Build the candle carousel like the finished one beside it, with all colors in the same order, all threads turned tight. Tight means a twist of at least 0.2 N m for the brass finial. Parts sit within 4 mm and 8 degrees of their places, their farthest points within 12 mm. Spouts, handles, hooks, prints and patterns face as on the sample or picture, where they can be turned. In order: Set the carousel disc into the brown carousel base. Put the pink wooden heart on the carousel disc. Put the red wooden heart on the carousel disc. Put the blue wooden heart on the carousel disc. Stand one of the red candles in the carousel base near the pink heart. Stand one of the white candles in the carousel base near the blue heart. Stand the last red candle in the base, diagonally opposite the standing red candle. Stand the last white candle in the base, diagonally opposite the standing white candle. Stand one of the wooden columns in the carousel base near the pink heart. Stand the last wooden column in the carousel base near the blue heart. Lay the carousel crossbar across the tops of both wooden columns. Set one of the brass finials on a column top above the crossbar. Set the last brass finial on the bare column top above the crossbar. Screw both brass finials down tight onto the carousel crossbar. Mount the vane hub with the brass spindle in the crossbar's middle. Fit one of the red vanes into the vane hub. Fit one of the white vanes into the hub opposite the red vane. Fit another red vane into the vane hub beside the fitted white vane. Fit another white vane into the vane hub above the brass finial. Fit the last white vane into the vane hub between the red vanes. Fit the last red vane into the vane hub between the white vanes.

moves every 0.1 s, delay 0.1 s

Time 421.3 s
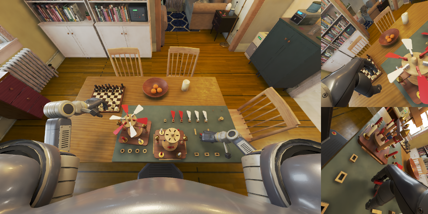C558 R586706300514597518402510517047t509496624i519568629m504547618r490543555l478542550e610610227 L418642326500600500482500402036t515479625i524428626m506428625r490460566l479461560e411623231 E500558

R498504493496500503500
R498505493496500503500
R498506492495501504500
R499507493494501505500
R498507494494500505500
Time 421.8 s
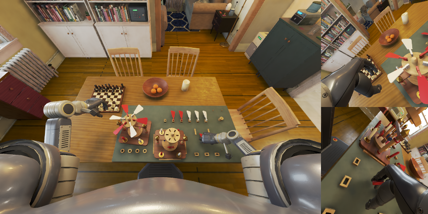C558 R585709297507599510402505518047t509496624i519568629m504547618r490543555l478542550e609611229 L418642326500600500482500402036t515479625i524428626m506428625r490460566l479461560e411623231 E500558

R498507495495500504500
R499507496495501503500
R500506497496501503500
R499504498497500502500
hold
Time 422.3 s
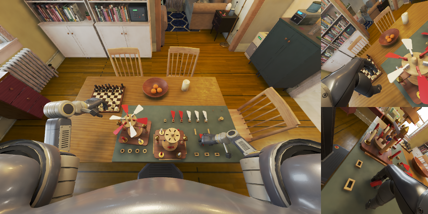C558 R584713295500600501402500519047t509496624i519568629m504547618r490543555l478542550e608614234 L418642326500600500482500402036t515479625i524428626m506428625r490460566l479461560e411623231 E500558

R500499499
hold
hold
hold
R498500499
R496500500
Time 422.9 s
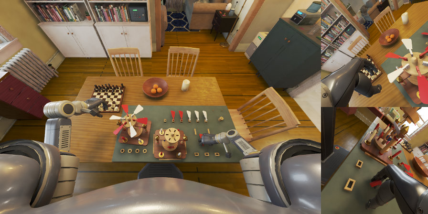C558 R584713294500600500402500518047t509496624i519568629m504547618r490543555l478542550e608614234 L418642326500600500482500402036t515479625i524428626m506428625r490460566l479461560e411623231 E500558

R494500500
R493499501
R493499501
R493500501e501499502
R492500500e501499502
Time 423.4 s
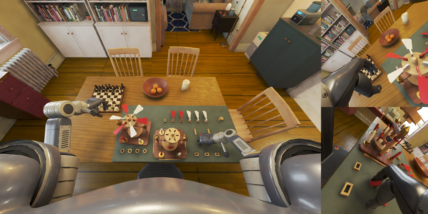C558 R580713295500600500402500518047t509496624i519568629m504547618r490543555l478542550e607614234 L418642326500600500482500402036t515479625i524428626m506428625r490460566l479461560e411623231 E500558

R493499500
R494499500
R496500500
R498500500
hold
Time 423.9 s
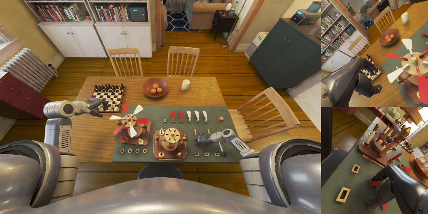C558 R577713296500600500402500518047t509496624i519568629m504547618r490543555l478542550e607614235 L418642326500600500482500402036t515479625i524428626m506428625r490460566l479461560e411623231 E500558

hold
Rt505514500i502509499m501516505r500497507l501498506
Rt506512500i504517497m500537507
Rm502533505
Rm502521502r500500502
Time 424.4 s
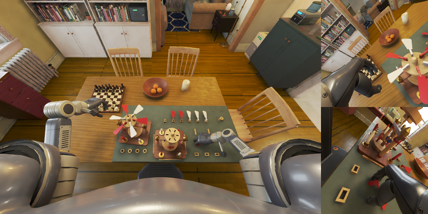C558 R577713296500600500402500518053t514507625i522578628m504573625r490540562l479540556e607614235 L418642326500600500482500402036t515479625i524428626m506428625r490460566l479461560e411623231 E500558

Ri501504498r500500502l500500502
Rr500500502
Rr500500502l500500502
R499500499r500500502
R499501499
R500501499l500499501
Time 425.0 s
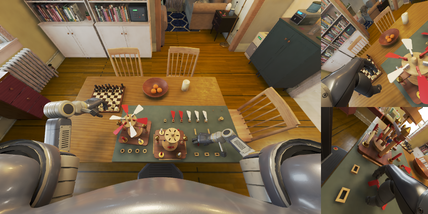C558 R577713296500600500402500518063t515508624i524585625m506585625r490540565l479540559e607614235 L418642326500600500482500402036t515479625i524428626m506428625r490460566l479461560e411623231 E500558

R500501499
hold
hold
hold
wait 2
R499497501497502498500t500509500i500492500m500491500
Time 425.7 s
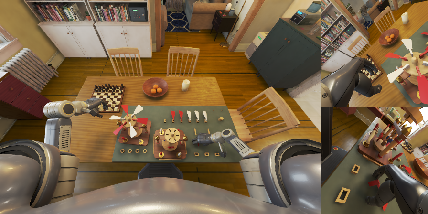C558 R577714296500600500402500518063t515508624i524585625m506585625r490540566l478539560e607615235 L418642326500600500482500402036t515479625i524428626m506428625r490460566l479461560e411623231 E500558

R498494502494504496500t500512500i500488500m500488500
R497492503490507493500t500512500i500489500m500489500
R496492504487509491500t500503500i500499500m500498500
R496493504486509491500i500498500m500498500
R497494504486509491500t500500499
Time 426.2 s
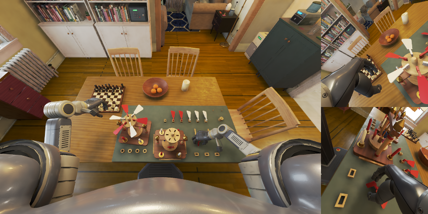C558 R576710297510598482405515528041t515519625i524574625m506574626r490540566l478539560e610611241 L418642326500600500482500402036t515479625i524428626m506428625r490460566l479461560e411623231 E500558

R497496504486510490500t500505499i500495499m500495499r500500499l501500499e505491530
R497498503486510490500t500502500i500499500m500499500r500500501l501500500e501493531
R498500502487509491500t500505500i500498500m500498499r500500499l500500499
R498500502489508493500t500500501i500502500m500502500r500500501l500500501
R499500500494504496500i500501500
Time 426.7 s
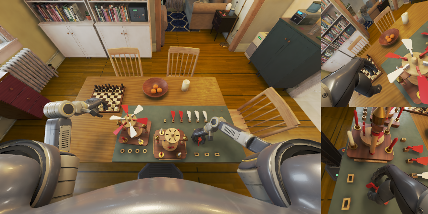C558 R575709298521587456415539536033t515523624i524571625m506571625r490540565l479539559e612608256 L418642326500600500482500402036t515479625i524428626m506428625r490460566l479461560e411623231 E500558

R500500499498501498500
Rt500499500
hold
Rt500505499i500496500m500496500
R500500500499501500500t500506500
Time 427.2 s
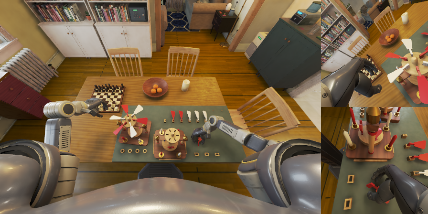C558 R575709298523585452418543537036t515521625i524572625m506572625r490540566l479539560e611608260 L418642326500600500482500402036t515479625i524428626m506428625r490460566l479461560e411623231 E500558

R500501500498502499500i500495500m500495500
Rt500504500i500495500m500495500
R500501499t500504500i500495500m500495500
R500501499t500505500i500495500m500495500
R500501499i500495500m500495500
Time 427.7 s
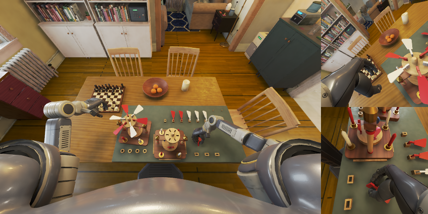C558 R575710298522584450419544537020t515529624i524564625m506564625r490540566l479539560e610608261 L418642326500600500482500402036t515479625i524428626m506428625r490460566l479461560e411623231 E500558

Rt500505500i500495500m500495500
Rt500505500i500495500m500495500
Rt500505500i500495500m500495500
Rt500505500i500495500m500495500
Rt500505500i500495500m500495500
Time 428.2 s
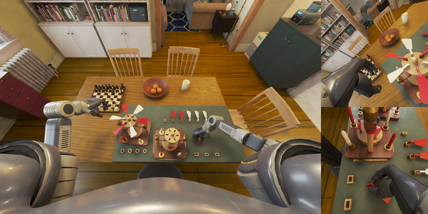C558 R575710298522584450419544537005t515536625i524556626m506556625r490540566l479539560e610608261 L418642326500600500482500402036t515479625i524428626m506428625r490460566l479461560e411623231 E500558

Rt500502500i500499500m500499500
Rt500508497i499497498m500497498r500500499l500500499
Rt501515494i498494497m499495496r500500497l500500497
Rt502518493i498491497m499492496l501500497
Rr500500497l501501497
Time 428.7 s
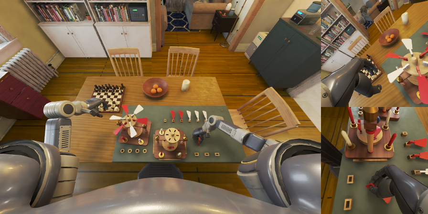C558 R575710298523584450419544537002t515539624i524555625m506555625r490540564l479539558e610608261 L418642326500600500482500402036t515479625i524428626m506428625r490460566l479461560e411623231 E500558

Ri498491496r500500497l501501497
Rr500500497
R500497499r500500497l500500498
R500494499
R500491499r500501497l500500498
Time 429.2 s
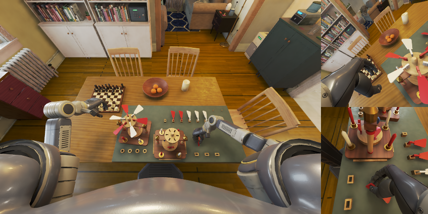C558 R575709298523584450419544537001t515539624i524554625m506555625r490540560l479540554e610608261 L418642326500600500482500402036t515479625i524428626m506428625r490460566l479461560e411623231 E500558

R500488499
R500486499
R500485500r499501498l500501499
R500490500
hold
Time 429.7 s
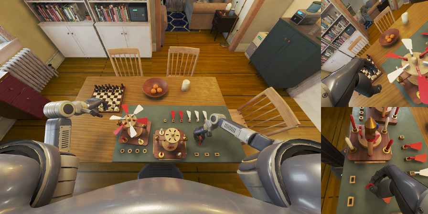C558 R575703298522584450419544537001t515539624i524554625m506555625r490542557l479540552e613605259 L418642326500600500482500402036t515479625i524428626m506428625r490460566l479461560e411623231 E500558

Rr500501499l500501499
hold
R499498499
R499490498502496503500e506493499
R500479498503492505500
R500468498504489506500
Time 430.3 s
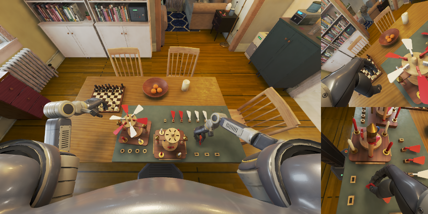C558 R575699298522585452416541535001t515539624i524554625m506555625r490542556l478542551e615603259 L418642326500600500482500402036t515479625i524428626m506428625r490460566l479461560e411623230 E500558

R498459498505488507500
R492454499505488508500
R484453500505488508500e511482496
R474457501505488507500e507485504
R466463502505488507500e502491510
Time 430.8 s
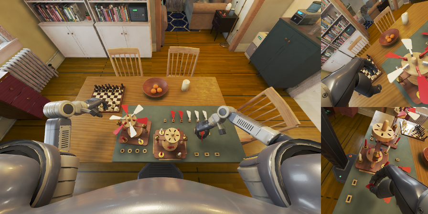C558 R570677299520592466405527518001t515539624i524554625m506555625r490542556l478542551e621594254 L418642326500600500482500402036t515479625i524428626m506428625r490460566l479461560e411623231 E500558

R460469503504487507500
R457472503505487508500
R456473503505488508500
R457473503505488508500
R457474503505488508500e490501527
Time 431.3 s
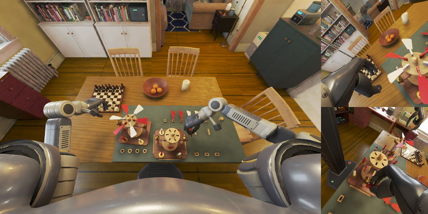C558 R548661301513597479401513496001t515539624i524554625m506555625r490542556l478542551e620593262 L418642326500600500482500402036t515479625i524428626m506428625r490460566l479461560e411623231 E500558

R457474503505488507500
R458475503505488507500
R460477503505488508500
R465484502505488508500
R471492501505488508500e485504518
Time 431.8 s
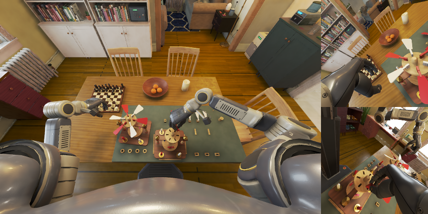C558 R525647304503599490403500474001t515539624i524554625m506555625r490542556l478542551e613594277 L418642326500600500482500402036t515479625i524428626m506428625r490460566l479461560e411623231 E500558

R482502500505489507500
R493508499504492505500
R499507499502496503500
hold
hold
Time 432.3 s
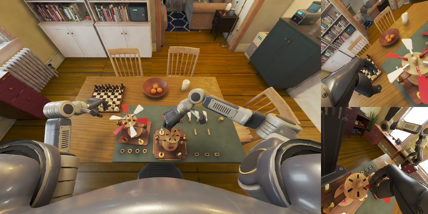C558 R518649305495600496409494460001t515539624i524554625m506555625r490542556l478542551e608597281 L418642326500600500482500402036t515479625i524428626m506428625r490460566l479461560e411623230 E500558

R500500499i498492497m500491496r500501500
R500500499501500500500t502518493i498491497m500491495
R499502497506499498500t502519493m499490495
R499505495510499496500t502519492i498490496
R498506494512499496500
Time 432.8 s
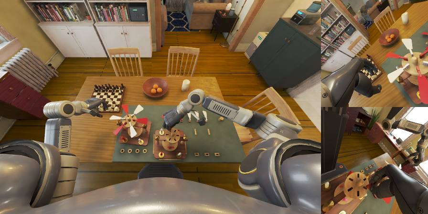C558 R517650304497600502409498459001t515539624i524554625m507554625r490543556l478542551e609597281 L418642326500600500482500402036t515479625i524428626m506428625r490460566l479461560e411623230 E500558

R498505494513499496500
R498505494513499495500
R498505495512500496500
R499505497507500498500
R500504498502499499500
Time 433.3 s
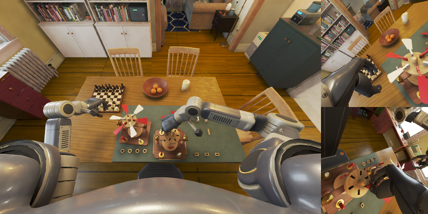C558 R516653303505597524410514459001t515538624i524554625m506554625r490543556l478542551e609595281 L418642326500600500482500402036t515479625i524428626m506428625r490460566l479461560e411623231 E500558

R501502495500497500500
R501501493499495500500
R501501496496497501500e499496504
R501501501492499502500e498498504
R502501503490500502500
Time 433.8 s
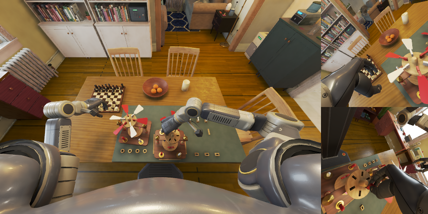C558 R516654302503598521412512455001t515538624i524554625m506554625r490543556l478542551e609595282 L418642326500600500482500402036t515479625i524428626m506428625r490460566l479461560e411623230 E500558

R502501503489500503500
R501502503489500503500
R501502504489500502500
R502503504489500502500
R502504504490501502500
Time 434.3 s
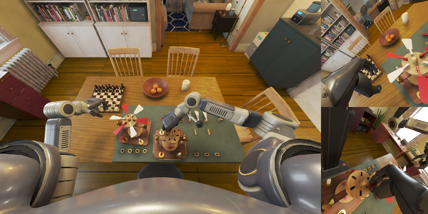C558 R517654304498600501412499453001t515538624i524554625m506554625r490543556l478542551e607597283 L418642326500600500482500402036t515479625i524428626m506428625r490460566l479461560e411623231 E500558

R502505502495503501500
R502506500500504501500
R502505499501503501500
R502505499501502500500
hold
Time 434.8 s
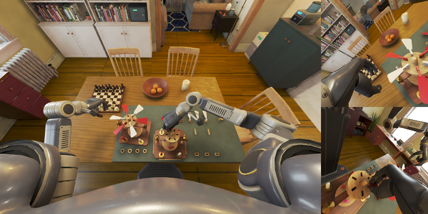C558 R517655304495600496410494458000t515539624i524554625m506554625r490543556l478542551e607599282 L418642326500600500482500402036t515479625i524428626m506428625r490460566l479461560e411623231 E500558

hold
R500502502495502499500
R500504503489504497500
R501505503487504496500
R501505503487504497500t504517494i497489496e491499511
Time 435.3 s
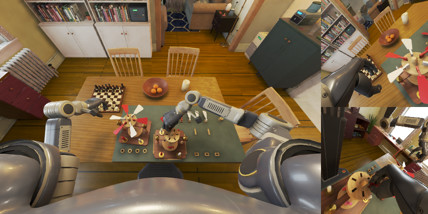C558 R517656305498599485408492462000t515540623i524554625m506554625r490543556l478542551e605599283 L418642326500600500482500402036t515479625i524428626m506428625r490460566l479461560e411623231 E500558

R501506502488504497500
R502507502489504496500
R502508501491503497500
R502510500495501497500
R502511499498500498500
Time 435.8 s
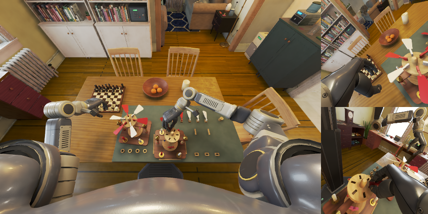C558 R517657305500594466405489470000t516541623i525555626m506555625r490543556l478542551e601599288 L418642326500600500482500402036t515479625i524428626m506428625r490460566l479461560e412623231 E500558

R503511499t502515494i496487494m499489494
R503509498
hold
hold
hold
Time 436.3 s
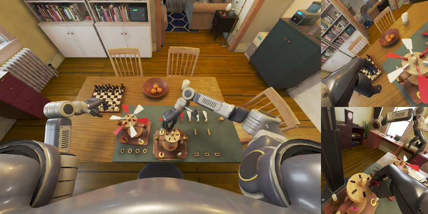C558 R517658306500594465405489470000t515542623i523555626m505554625r490543556l478542551e600600288 L418642326500600500482500402036t515479625i524428626m506428625r490460566l479461560e412623231 E500558

R502502497503495500500
R501498496506492501500
R500497497504494501500
hold
hold
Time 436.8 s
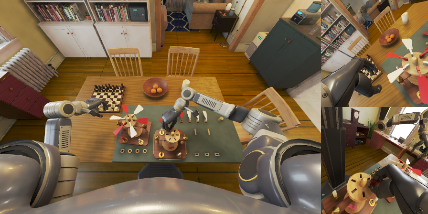C558 R517658305502595470408490462000t515541623i523555625m505554625r490543556l478542551e600599289 L418642326500600500482500402036t515479625i524428626m506428625r490460566l479461560e411623230 E500558

hold
Rt501507498i499493498m500495498
Rt500501500i500499500m500499500
Rt500499500i500501500m500502500
Rt500498500i500503500m500503500
Rt500497500i500504500m500504500
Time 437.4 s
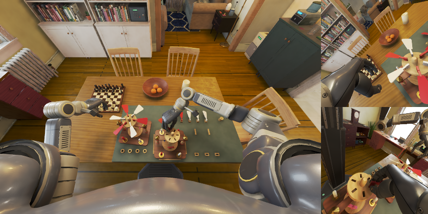C558 R517658305502595470408490462002t515539624i524557626m505555625r490543556l478542551e599599289 L418642326500600500482500402036t515479625i524428626m506428625r490460566l479461560e411623230 E500558

Rt500495500i500505500m500505500r500499502l500499501
Rt500495500m501504500r500500504l501497503
Rt500496500m501503500r500499504l501498505
Rl500499503
Rr500497504l500500502
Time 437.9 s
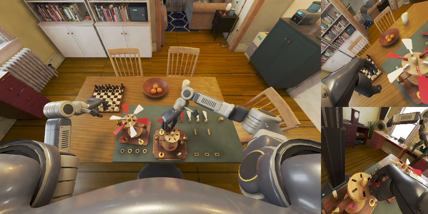C558 R517658305502595470408490462014t515533624i524562626m506561625r490542560l479539555e599599289 L418642326500600500482500402036t515479625i524428626m506428625r490460566l479461560e412623230 E500558

Rt500499501r500498504l500501503
Rr500499505
Rr500500502l500500502
R500498499r500500501l500500501
R501494499r500500501
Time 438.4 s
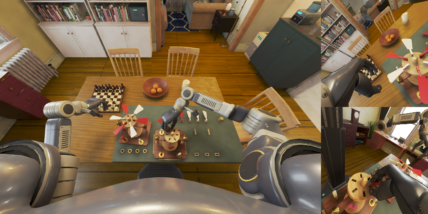C558 R517658305502595470408490462015t514532625i524562626m506562625r490540565l478540558e599599289 L418642326500600500482500402036t515479625i524428626m506428625r490460566l479461560e412623230 E500558

R501490498l501500501
R501488499
R500486499e503492504
R500488499
R500494498
